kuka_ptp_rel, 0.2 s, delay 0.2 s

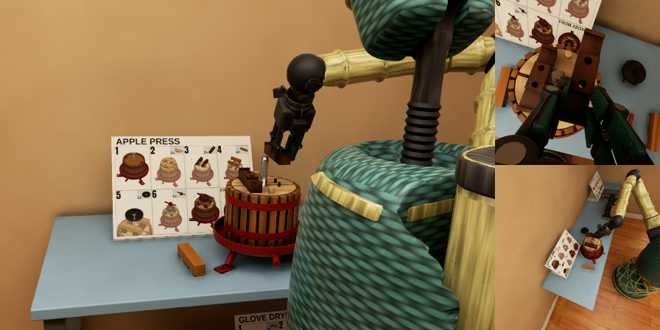R joints 145 49 61 132 -86 -82 -86, 591 -192 305, 49 -17 -85, -31 -95 1, 29. Torso joints 483. Camera -386 574 591, 80 -54 -26, -55 -83 5

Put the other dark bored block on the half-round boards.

PTP_REL {A1 -1.09, A2 -0.40, A3 -0.60, A4 0.87, A5 -1.68, A6 0.55, A7 2.04}
GRIP(19.5)
